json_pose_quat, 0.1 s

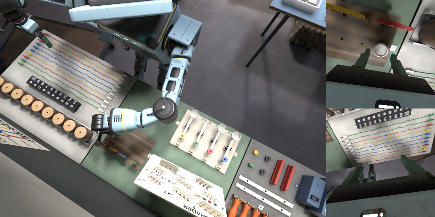R 362 -337 381, 0 0 -100, 0 -100 0, 110. L 553 91 70, 1 0 -100, -1 -100 0, 58. Base. Camera 584 440 1107, -27 -15 -95, -48 88 0
{"right": {"position": [0.362, -0.337, 0.381], "rotation": [0.001, -1.000, 0.000, -0.001], "gripper": 0.110}, "left": {"position": [0.553, 0.091, 0.070], "rotation": [0.002, -1.000, 0.006, -0.003], "gripper": 0.058}, "base": [0.000, 0.000, 0.000]}

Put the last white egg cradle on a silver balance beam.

{"left": {"position": [0.553, 0.091, 0.061]}}
